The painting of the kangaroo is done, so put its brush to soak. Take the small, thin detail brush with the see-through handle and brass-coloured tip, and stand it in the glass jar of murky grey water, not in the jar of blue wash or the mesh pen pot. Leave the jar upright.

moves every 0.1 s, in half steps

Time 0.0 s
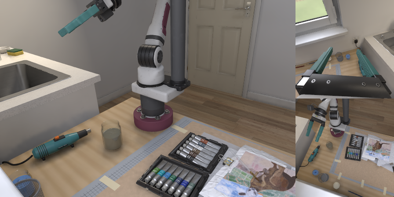C527 R444524400430544443447522582080

hold
R509506493501496498500
R522516481500490496500
R541528465500484494500
R558540449499478491500
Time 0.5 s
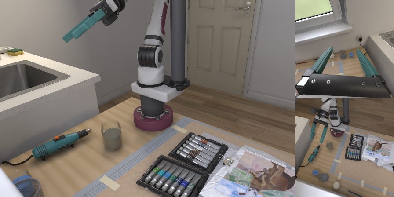C527 R450528395436546438442524578080

R570548439500472489500
R578550436501470487500
R585550434501468485500
R587550435499468485495
R589550436499466485500
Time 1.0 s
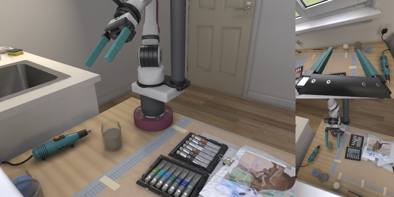C527 R471541378460552424427531560077

R590552438502466484489
R591552441502466484500
R594552444502464484493
R597556449503464482500
R597558454503462482494
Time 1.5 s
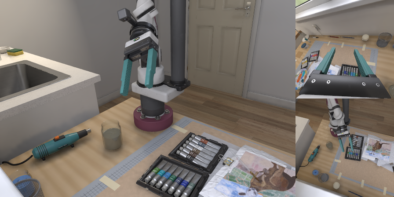C527 R494554364492557418417541537056

R598562463505460482500
R598566473508460479494
R599570487510458478500
R600572502510456478493
R597570516513454477500
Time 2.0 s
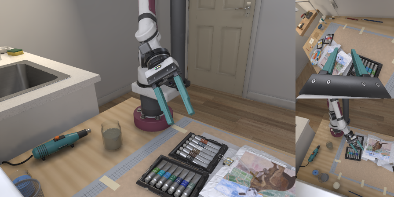C527 R519572360531561427416554510043

R594568530518454477494
R586570544519454479500
R580572554519456479493
R573572560520458482500
R567570564518462486494
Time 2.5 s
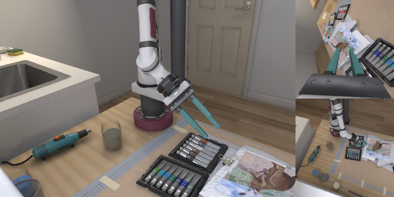C527 R541590372564563456427567490024

R562572567518466488500
R557574569517468489500
R550572566516472493500
R541566561514478497500
R531554548510484497500
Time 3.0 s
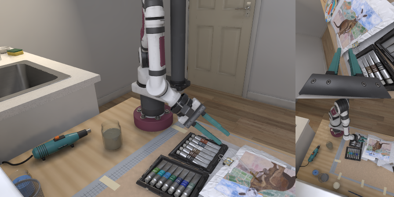C527 R554608389576563481435574483024

R520538531507490498500
R511524517
R505512508502498501500
R503506503
hold
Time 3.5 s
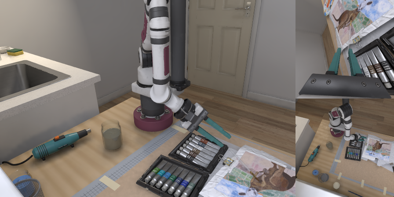C527 R557613392577563485436574483024

hold
R500502500
R506512500
R516524502
R523536502
R523542502499502502500
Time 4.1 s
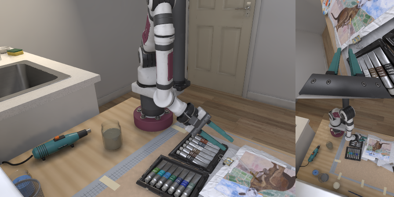C527 R559616392577563485436574483024

R519538501
R515528501
R508516501
R504508501
hold
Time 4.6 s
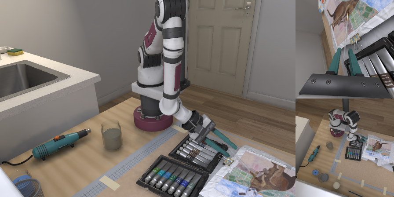C527 R563624393576563485435574483024

hold
hold
R500500500500500500476
hold
hold
hold
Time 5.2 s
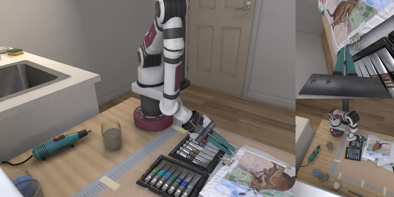C527 R563624393576563485435574483005

hold
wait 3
R500488500
R498474499
R490456492506504496500
R479442483512510492500
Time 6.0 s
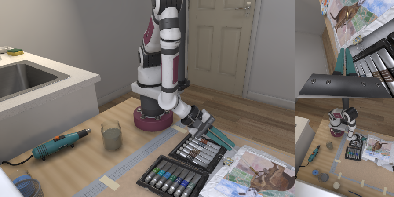C527 R562619392576563485435575485004

R460430476519518490500
R442424471526526489500
R428428470531534486500
R418434473535538486500
R412442477540544485500
